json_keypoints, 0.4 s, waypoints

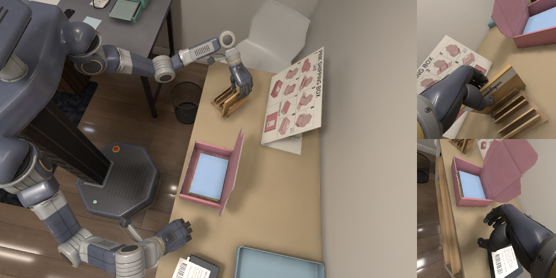R 498 -277 916, 0 0 -100, 68 73 0, 42, tips 15 19 124, 21 75 125, 4 76 125, -13 75 122, -28 78 110. L 633 354 904, 12 -9 -99, -71 69 -14, 26, tips 15 -26 125, 21 -67 125, 4 -67 125, -12 -68 121, -28 -70 110. Base. Camera 563 -302 1753, -2 42 -91, 98 19 7
{"right": {"points": [497.7, -276.7, 1035.9, 476.8, -299.3, 915.9, 518.6, -254.0, 915.9], "thumb": [15.0, 18.6, 124.5], "index": [20.8, 75.1, 125.2], "middle": [4.3, 75.5, 125.4], "ring": [-12.5, 75.2, 121.7], "little": [-27.6, 77.7, 109.6]}, "left": {"points": [619.4, 364.6, 1022.8, 617.1, 370.3, 900.8, 649.8, 338.5, 907.4], "thumb": [15.2, -25.9, 124.6], "index": [21.1, -67.1, 125.0], "middle": [3.7, -66.7, 125.1], "ring": [-12.4, -68.0, 121.4], "little": [-27.5, -69.7, 109.6]}, "base": [0.0, 0.0, 0.000]}

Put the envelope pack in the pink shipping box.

{"right": {"points": [497.6, -276.6, 1035.9, 476.7, -299.3, 915.9, 518.6, -253.9, 915.9], "thumb": [15.0, 18.4, 125.0], "index": [20.6, 75.4, 125.4], "middle": [4.3, 75.3, 125.3], "ring": [-12.5, 75.1, 121.8], "little": [-27.2, 78.3, 109.6]}, "left": {"points": [622.8, 362.2, 1024.0, 621.6, 366.0, 902.8, 647.3, 341.5, 907.0], "thumb": [15.2, -31.9, 124.5], "index": [21.1, -63.1, 125.0], "middle": [3.7, -61.7, 125.1], "ring": [-12.4, -63.0, 121.4], "little": [-27.5, -64.7, 109.6]}, "base": [0.1, 0.0, 0.000]}
